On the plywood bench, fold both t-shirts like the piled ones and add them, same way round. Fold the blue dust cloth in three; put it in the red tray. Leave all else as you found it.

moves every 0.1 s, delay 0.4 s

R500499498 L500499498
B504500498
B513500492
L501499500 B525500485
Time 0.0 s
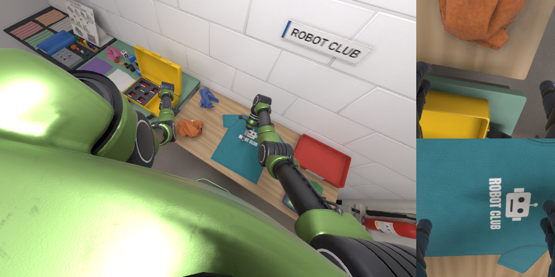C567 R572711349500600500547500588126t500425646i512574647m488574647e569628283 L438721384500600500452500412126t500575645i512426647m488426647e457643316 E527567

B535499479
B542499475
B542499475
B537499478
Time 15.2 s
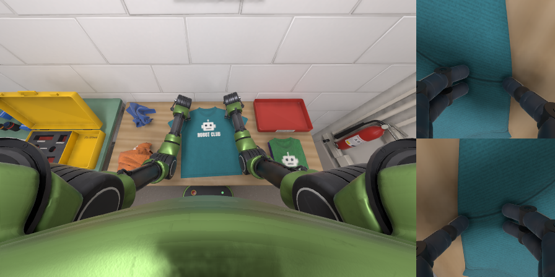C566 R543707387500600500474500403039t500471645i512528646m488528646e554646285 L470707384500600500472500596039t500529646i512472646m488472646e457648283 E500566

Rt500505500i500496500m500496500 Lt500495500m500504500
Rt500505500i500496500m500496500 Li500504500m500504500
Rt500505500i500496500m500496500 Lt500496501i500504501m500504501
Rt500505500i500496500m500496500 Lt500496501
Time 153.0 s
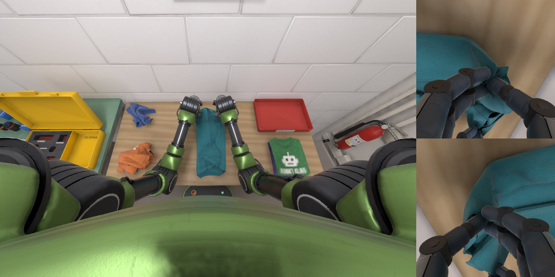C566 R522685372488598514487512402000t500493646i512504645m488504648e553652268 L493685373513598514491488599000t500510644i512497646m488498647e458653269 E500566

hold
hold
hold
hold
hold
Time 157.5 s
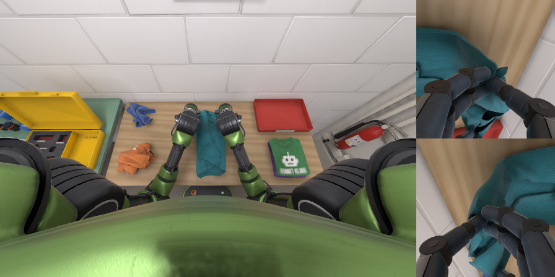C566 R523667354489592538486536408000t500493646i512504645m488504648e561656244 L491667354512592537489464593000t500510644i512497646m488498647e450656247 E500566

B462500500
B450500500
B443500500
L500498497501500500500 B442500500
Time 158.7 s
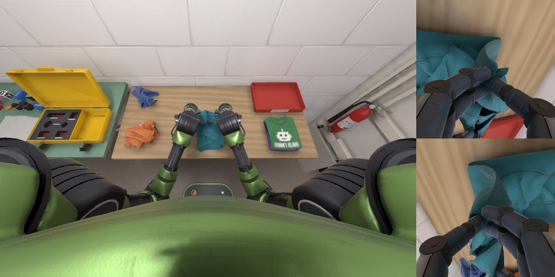C566 R523666355489592538486537408000t500493646i512504645m488504648e561656247 L491666355512592538489463592000t500510644i512497646m488498647e450656250 E500566

hold
hold
hold
hold
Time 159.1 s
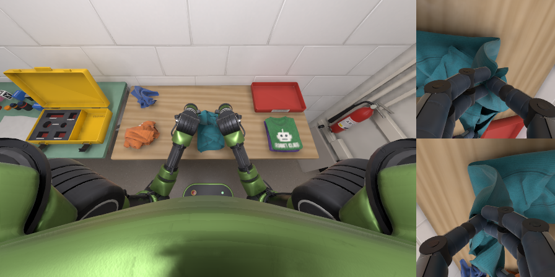C566 R523667353489592538486536408000t500493646i512504645m488504648e561656243 L491667354512592537489464593000t500510644i512497646m488498647e450656245 E500566

R500500500 L500500500
hold
hold
hold
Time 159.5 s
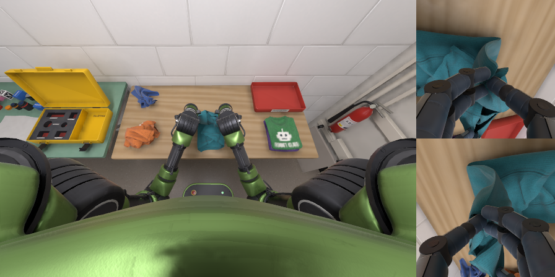C566 R523667354489592538486536408000t500493646i512504645m488504648e561656245 L491667354512592537489464593000t500510644i512497646m488498647e450656247 E500566

hold
hold
hold
hold
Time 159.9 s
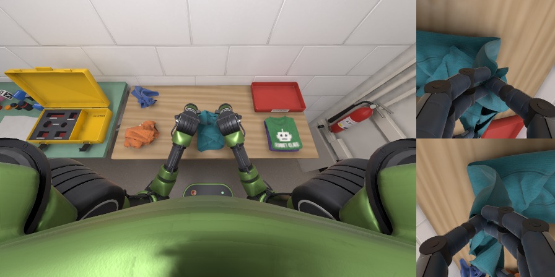C566 R523667353489592538486536408000t500493646i512504645m488504648e561656244 L491667354512592537489464593000t500510644i512497646m488498647e450656246 E500566

hold
hold
hold
hold
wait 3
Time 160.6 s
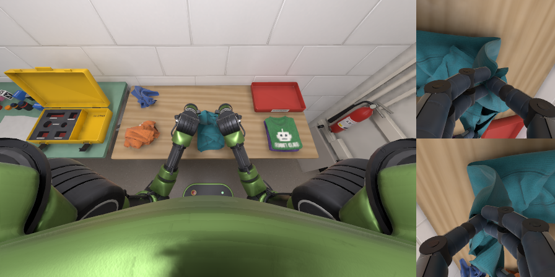C566 R523667353489592538486536408000t500493646i512504645m488504648e561656244 L491667354512592537489464593000t500510644i512497646m488498647e450656246 E500566

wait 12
R501500499 L500500499
R503503495502500500500 L500503495502500500500
R507507491504500500500 L500508491504500500500
R512513485507500500500 L500513485507500500500
R515518481510500500500 L501518480510500500500
R515521477511500500500 L501521477512500500500
R513523476512499499500 L501523475512500501500
R509524475512500499500 L501524475512500501500
R506526475512500500500 L500525474512500500500
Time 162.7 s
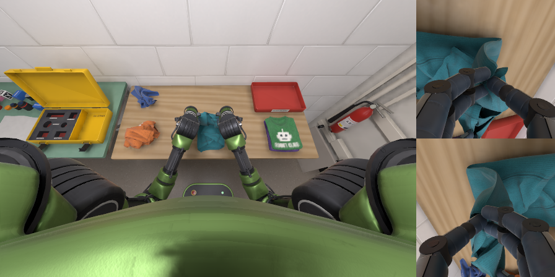C566 R526670351489590542486541410000t500493646i512504645m488504648e565655235 L491670351512590542489460591000t500510644i512497646m488498647e446655239 E500566

R502526474512500500500 L501526474512500500500
R500526473512500500500 L501526474512500500500
R499526473512500500500 L501526474511500500500
R499526474511500500500 L501526474511500499500
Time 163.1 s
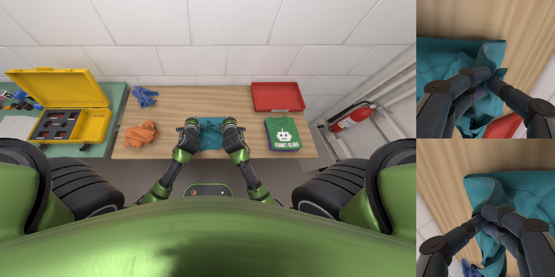C566 R530676345490585552486551415000t500493646i512504645m488504648e571653225 L491676345512585552489449585000t500510644i512497646m488498647e439654231 E500566

R500526475511500501500 L500526475511500499500
R500526476511501501500 L501526476511500499500
R499527476511501501500 L500527476511500500500
R499526477511500500500 L500526477511499500500
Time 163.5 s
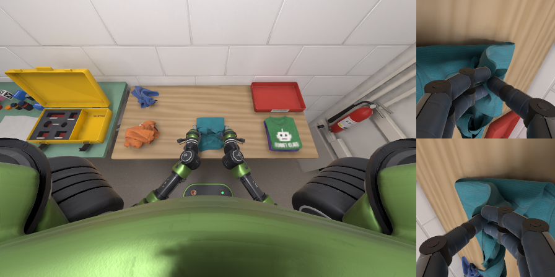C566 R530685337490577563486562423000t500493646i512504645m488504648e580649215 L491684337512577563489438578000t500510644i512497646m488498647e429650225 E500566

R499522481510500500500 L500523481509499500500
R500517486508500500500 L500517486507500500500
R500510492 L501510492504500500500
hold
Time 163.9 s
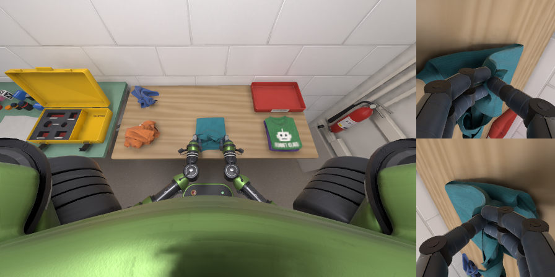C566 R530693329491569572485571431000t500493646i512504645m488504648e588646214 L491693329512568572488429569000t500510644i512497646m488498647e421648225 E500566

L500501498
hold
hold
hold
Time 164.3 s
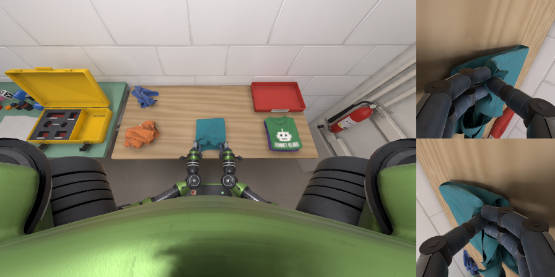C566 R530699323491561579485577438000t500493646i512504645m488504648e593645218 L491699324512562578488423563000t500510644i512497646m488498647e418648228 E500566

hold
Ri500491496
Rt500511494i500495497m500489494 Lt500490496i500505497m500508495
Rt500500498i500505500m500501497 Lt500500499i500495499m500496498
Rt500490499i500513501m500512498 Lt500508501i500487501m500486500
Rt500487501i500514502m500514499 Lt500510502i500486501m500485500
Rt500488501m500513500 Li500489501m500487500
Rt500495501m500506501 Lm500494500
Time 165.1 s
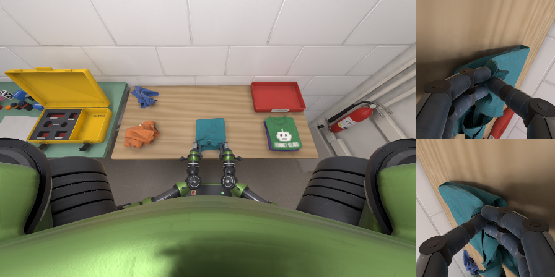C566 R530700323491561579485577438000t500493645i512504645m488505648e593646218 L491700324512561578488423562000t500510644i512497646m488497647e418648229 E500566

Lt500501500i500498500
hold
hold
hold
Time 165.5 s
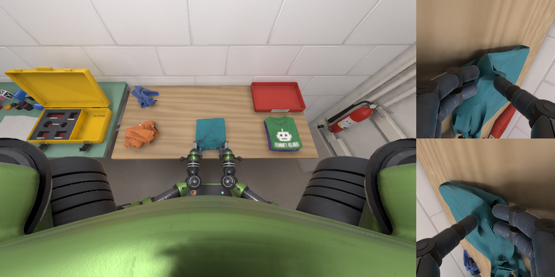C566 R530700323491561579485577438021t500481646i512518647m488519647e593645218 L491700324512561578488423562020t500519646i512482646m488482646e418648229 E500566

hold
R499499494 L500500495
R499499489 L500500490501500499500
R500499481 L500499482
R500498477 L500498477
R502494475497500500500 L498494475497500500500
R505489477494500500500 L496489477494500500500
R508484483489500500500 L493484483490501500500
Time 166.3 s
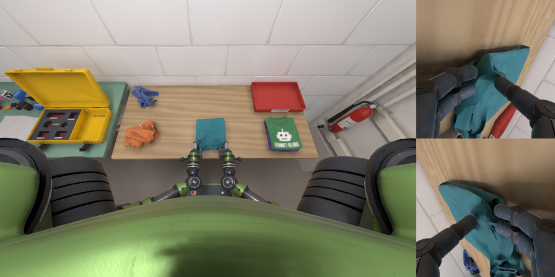C566 R530700322491561579485577438021t500481646i512518647m488519647e595645219 L491700323512561578487423562020t500519646i512482646m488482647e417648229 E500566

R510480488486499500500 L490480489487501500500
R510478495484499500500 L489478495484501501500
R511478500484499500500 L488478500483501501500
R510479505484499500500 L489479505483501500500
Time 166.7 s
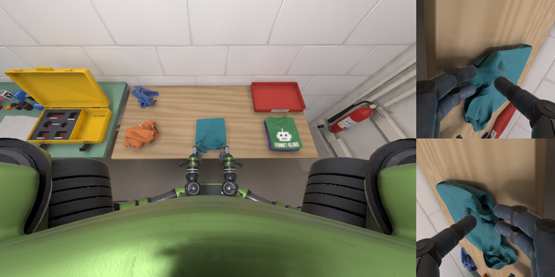C566 R530698313491564576485575435021t500481646i512518647m488519647e604642223 L490698314512563576487425565020t500519646i512482646m488482647e409645233 E500566

R510480509484499500500 L490480508484501500500
R508483510486499500500 L492483510487501500500
R506486510490499500500 L494487510490501500500
R503492507
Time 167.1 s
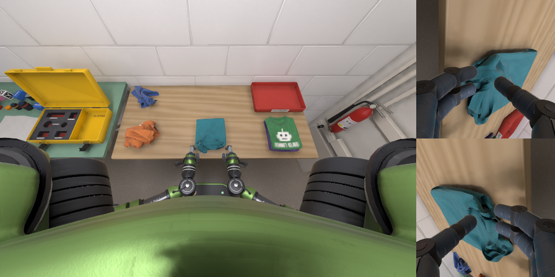C566 R533692311490575565486564424021t500481646i512518647m488519647e605639215 L487692312512575565488436576020t500519646i512482646m488482647e406643228 E500566

R502496504498499500500 L499496504
hold
hold
R500500500
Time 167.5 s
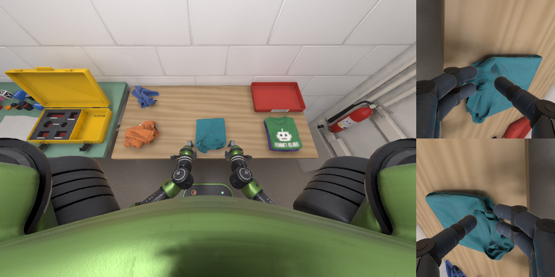C566 R536687314489585552486550415021t500481646i512518647m488518647e595639205 L484687315512584552490449585020t500519646i512482646m488482647e412642218 E500566

hold
R498499503498500500500 L501500503498500499500
R496498509494500501500 L503498508494501498500
R492497517490499503500 L506497516490501497500
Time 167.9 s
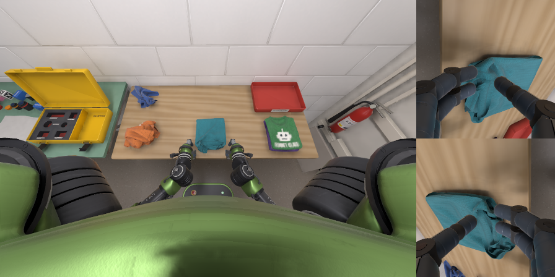C566 R537686315489586550487549414021t500481646i512518647m488518647e592640203 L484686316513586550490451586020t500519646i512482646m488482647e414643217 E500566

R488496524486498504500 L510495524486502496500
R485495530484498505500 L513495530483502496500
R484496533482497504500 L514495533482502495500
R484497534482497504500 L514497534482503496500
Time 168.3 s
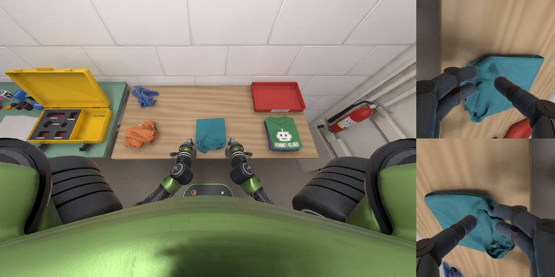C566 R536686317488588546486544411021t500481646i512518647m488518647e588642205 L485686318514588546489456589020t500519646i512482646m488482647e418644216 E500566

R484498534482497504500 L514498534482503496500
R484501533483497503500 L514501533483503497500
R485505532485498502500 L514505532484502498500
R487511530486498501500 L513511530486502498500
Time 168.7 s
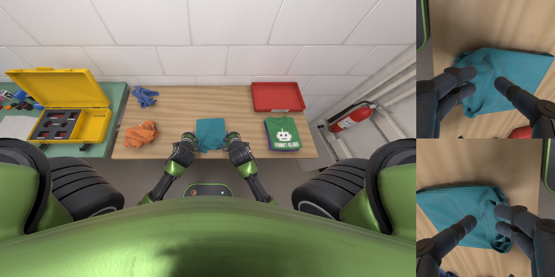C566 R531685327482594528487526404021t500481646i512518647m488518647e573650217 L490685327519594527490474596020t500519646i512482646m488482647e435651224 E500566

R489516528488499501500 L512516528488501499500
R491522522490499501500 L509522522491501499500
R492527514 L507527514494501499500
R494530505497500501500 L505530505
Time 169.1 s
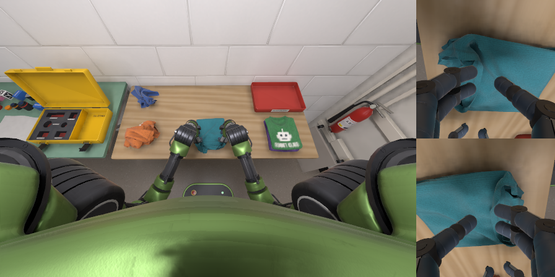C566 R526686337479597510489507401021t500481646i512518647m488518647e564655235 L495686337522597509492493599020t500519646i512482646m488482647e447655240 E500566

R496530497499500500500 L503530497499500500500
R498524487 L502525487
R500515477 L500516477
R501508469 L499507469
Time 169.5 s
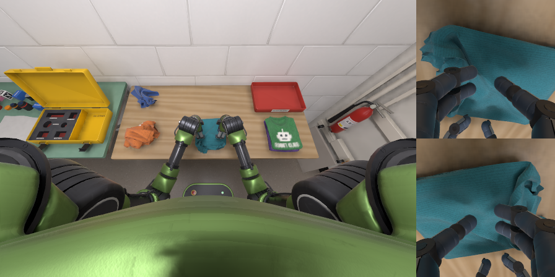C566 R523695343477597500489498401021t500481646i512518647m488518647e561656244 L497695343523597500493502600020t500519646i512482646m488482647e451656248 E500566

R502503465 L499502465
R502502463 L499501464
R502502463 L498502464
R502503464 L498503464
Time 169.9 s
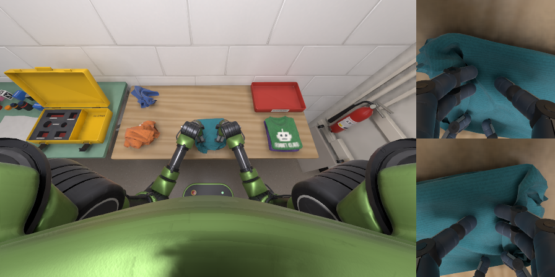C566 R523701338478597500489498401021t500481646i512518647m488518647e562656241 L498701339523597499493502600020t500519646i512482646m488482647e449656245 E500566

R503504464 L497504464
R505500466501500500500 L496500465
R507493468502500500500 L494494468502500500500
R509484474504500499500 L491485474504500501500
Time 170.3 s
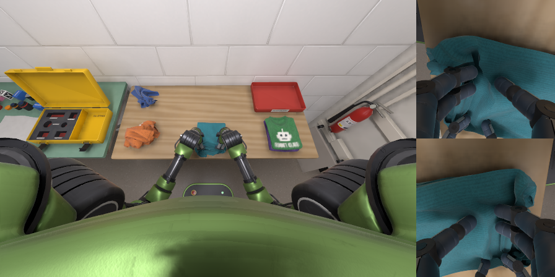C566 R523702327478597500489498401021t500481646i512518647m488518647e566655231 L497702328523597500493502600020t500519646i512482646m488482647e444655237 E500566

R512477481505500499500 L488477481506499501500
R516474488506501498500 L484474488506499502500
R520474494507501497500 L479474494506499503500
R524477499506501496500 L475477499506499504500
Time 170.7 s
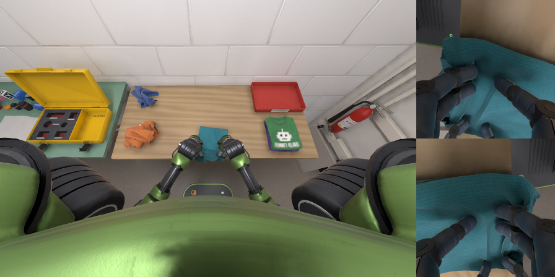C566 R525701316478598502489500401021t500481646i512518647m488518647e572652221 L495701317523597501493501600020t500519646i512482646m488482647e437653228 E500566

R528480503505501495500 L472480502505499505500
R527484505504501495500 L473484505504499505500
R523489505503500496500 L477489505503500504500
R516493505502500497500 L484493505502500503500
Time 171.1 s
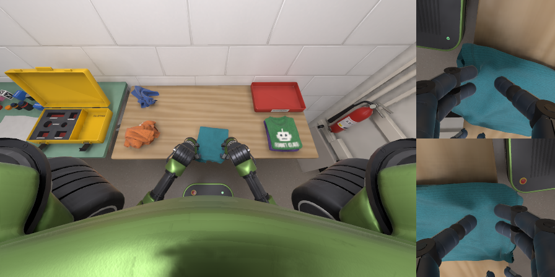C566 R530693313480598509489507401021t500481646i512518647m488518647e576649214 L490693313520598508492494599020t500519646i512482646m488482647e432650221 E500566

hold
hold
hold
hold
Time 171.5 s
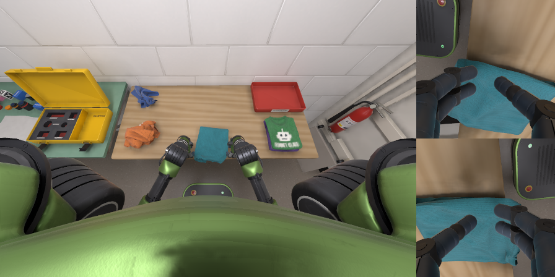C566 R539688314485598513488512401021t500481646i512518647m488518647e574648209 L481688315516598513492489599020t500519646i512482646m488482647e432649217 E500566

hold
hold
hold
R500501500
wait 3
R497500502499500500500 L504501503499500501500
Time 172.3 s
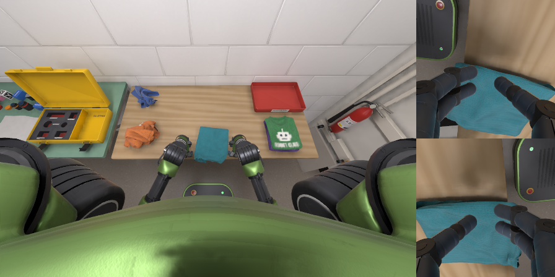C566 R540688315486598514488512401021t500481646i512518647m488518647e573648209 L480688316515598513492488599020t500519646i512482646m488482647e433649216 E500566

R493501504498500499500 L509502506497500501500
R489504508496500499500 L516504510496500501500
R487507511494499499500 L520507513494501501500
R486510512493499499500 L523511515494501501500
R485513511494499499500 L522514515494501501500
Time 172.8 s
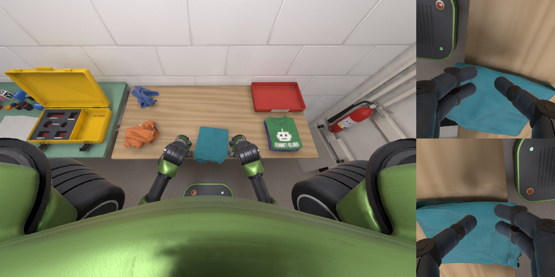C566 R540688315486598514488512401021t500481646i512518647m488518647e573648209 L480688316514598513492488599020t500519646i512482646m488482647e433649216 E500566

R486517510495500499500 L521517513495500501500
R487519509496500500500 L518519512495500501500
R489522508496500500500 L515522510
R491524507 L512524508497500500500
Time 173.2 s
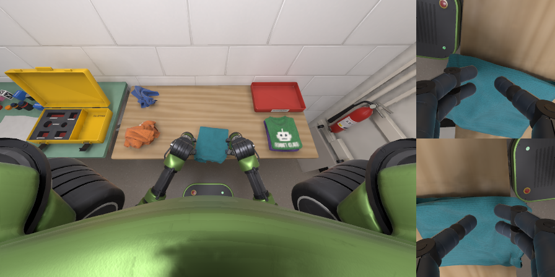C566 R536690318487599508489507401021t500481646i512518647m488518647e571651217 L486690319513599507493494600020t500519646i512482646m488482647e436652225 E500566

R493522505498500500500 L509522505
R496517503 L506517503
R498510501 L503510501
hold
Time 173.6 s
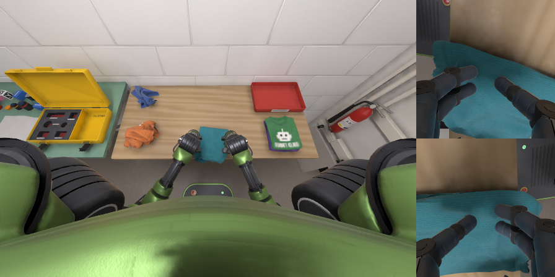C566 R531697322488599502489500401021t500481646i512518647m488518647e569653225 L493697324511599501493499600020t500519646i512482646m488482647e441654234 E500566

hold
hold
hold
hold
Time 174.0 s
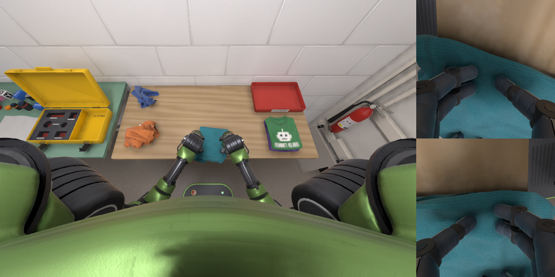C566 R530703323488599500489499401021t500481646i512518647m488518647e569653226 L495703325512599500493501600020t500519646i512482646m488482647e442655235 E500566

hold
R499500499 L500501499
hold
L501502499
hold
L501501500
R500501499t500500499 L500501500
hold
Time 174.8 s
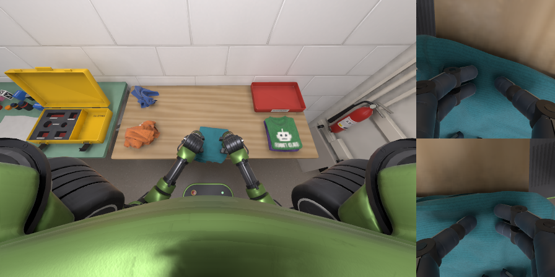C566 R530703323488599500489499401020t500481646i512518647m488518647e569653226 L495703325512599500493501600020t500519646i512482646m488482647e442655236 E500566

R500500499 L500501499
L500501499
hold
hold
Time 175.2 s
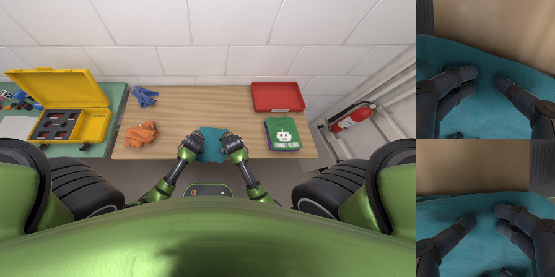C566 R530703323488599501489499401020t500481645i512518647m488518647e569653226 L495704325512599500493501600020t500519646i512482646m488482647e442655236 E500566

Rt500500501
hold
hold
hold
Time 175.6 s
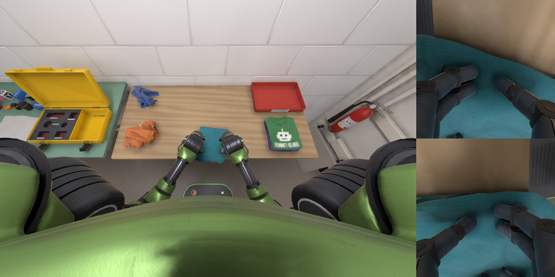C566 R530703323488599500489499401020t500481645i512518647m488518647e569653226 L495704325512599500493501600020t500519646i512482646m488482647e442655236 E500566

R500500498 L500500497
R500500497 L500500495
R500500495 L500500492
R500500493 L500500490i500500501
R500500492 L500499488
R500500491 L500499488
R500500491 L500500487t500500499
R500500491 L500500488i500499500
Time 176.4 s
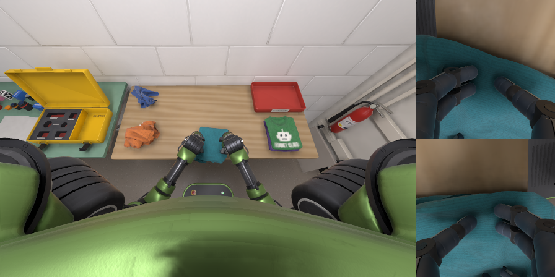C566 R530703322488599500489499401020t500481646i512518647m488518647e569653225 L495704324512599500493501600020t500519646i512482646m488482647e441654235 E500566

R500500493 L500500490
R500500495 L500500492
L500500495
Lt500500501
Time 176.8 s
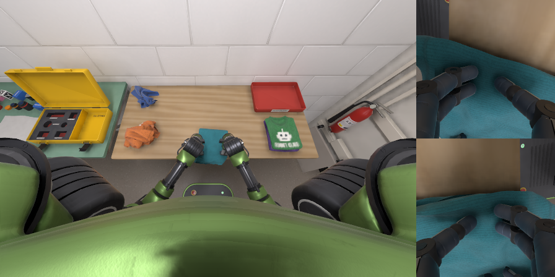C566 R530703320488599501489499401020t500481646i512518647m488518647e570653223 L495704320512599500493500600020t500519645i512483647m488482647e439654233 E500566

hold
Rt500500499 Li500498500
hold
R500499499
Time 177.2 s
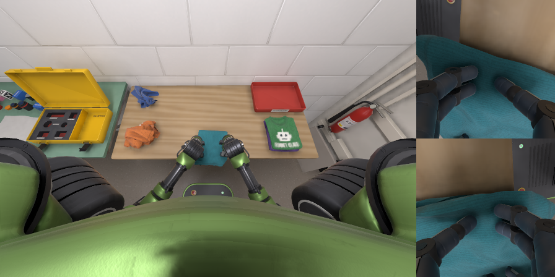C566 R530703318488599501489499401020t500481646i512518647m488518647e571652222 L495704318512599500493500600020t500519645i512482647m488482647e438653231 E500566

hold
R500496498t500490500i500508500m500508500 L499496499t500509500i500490500m500492500
R500490498502500500500t500479500i500517500m500517500 L499488498502500500500t500520499i500479499m500484500
R500482496506500500500t500474500i500523500m500523500 L497479497505500500500t500531498i500469498m500477500
R500474494511500500500t500483500 L496471496510500500500t500520499i500481499m500482500
R500471492515501500500t500493500 L494469494515499500500t500508500i500493500
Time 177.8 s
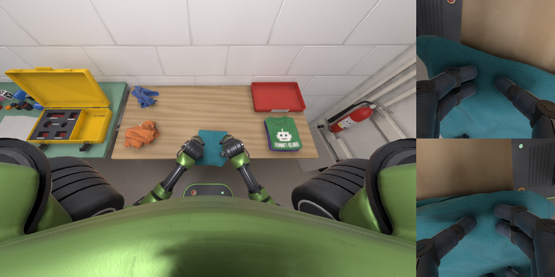C566 R530703318488599501489499401021t500480645i512519647m488519647e571652222 L495704318512599500493501600021t500520646i512481647m488481647e438653231 E500566

R499473490518501500500 L492472492519499500500t500499501i500501501
R499479490521501500500 L492479491521499500500
R498485491522501500500 L492485492522499500500
R499491492520501500500 L494491493520499499500t500499500
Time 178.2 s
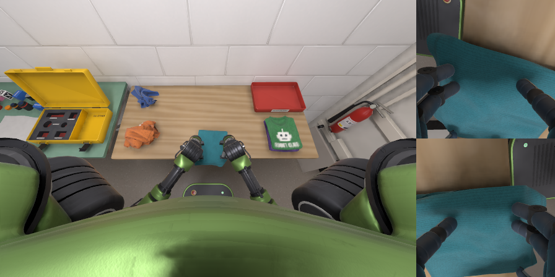C566 R530697317488599508489507401067t500456645i512540647m488540647e573651219 L494698317512599507493494600072t500547645i512455646m488460647e436653229 E500566

R499495494516501500500 L495495495516499499500
R499498496511500501500 L497497496511500499500
L498499498506500500500
hold
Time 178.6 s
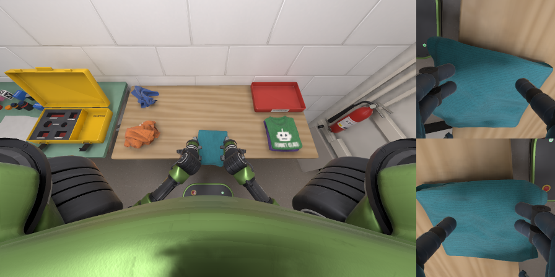C566 R530690315489595530488529405069t500456645i512542647m488542647e584647213 L491691315512595530491471595071t500545646i512457647m488458647e425649224 E500566

R500499500501500500500
hold
hold
hold
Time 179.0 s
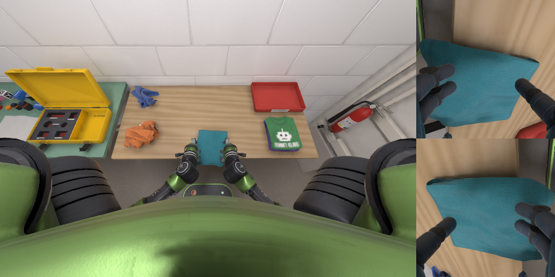C566 R529690314489590542487540409069t500456645i512542647m488542647e592644211 L490689314513590541490459591070t500544646i512457647m488458647e417646222 E500566

hold
L500500500
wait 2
L500500500 B496500500
B484500500
B467500500
B454500499
B449500499
